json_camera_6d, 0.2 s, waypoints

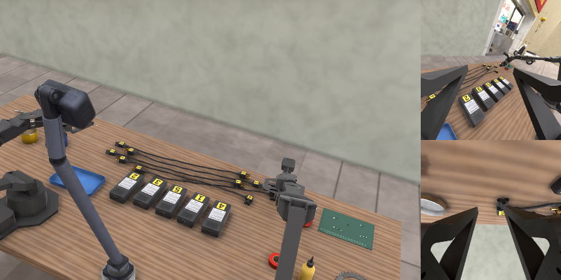R 274 222 1553, 3 43 90, -97 -20 12, 38. L -412 -62 1350, 93 -1 36, 35 27 -90, 66. Camera 1072, 10 -82 -56
{"right": {"position": [0.274, 0.222, 1.553], "rotation": [-0.231, 0.882, -0.410, -0.972, -0.198, 0.122], "gripper": 0.038}, "left": {"position": [-0.412, -0.062, 1.350], "rotation": [0.090, -0.962, -0.259, 0.352, 0.274, -0.895], "gripper": 0.066}}

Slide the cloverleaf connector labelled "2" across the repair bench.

{"right": {"position": [0.269, 0.219, 1.561], "rotation": [-0.226, 0.887, -0.401, -0.974, -0.196, 0.117], "gripper": 0.038}, "left": {"position": [-0.412, -0.062, 1.350], "rotation": [0.091, -0.962, -0.259, 0.351, 0.274, -0.895], "gripper": 0.066}}
